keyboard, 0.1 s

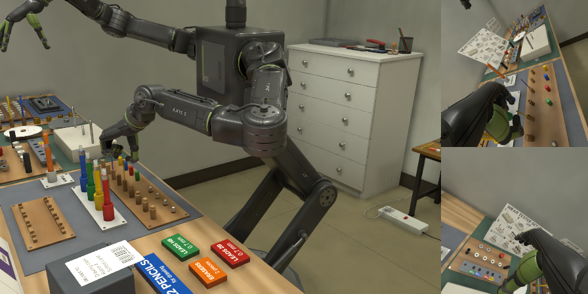R -579 150 1231, 0 100 0, -90 0 -44, 96, tips 15 -12 123, 21 106 124, 4 106 125, -13 107 122, -28 104 102. L -262 418 988, -7 100 3, 90 7 -43, 13, tips 17 -27 106, 17 -66 108, 6 -43 74, -10 -40 66, -22 -39 59. Base. Camera 505, 0 36 93, 100 0 0

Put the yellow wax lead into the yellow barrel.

L> a1 f4 x5 thumb 0 -5 0 index 1 5 0
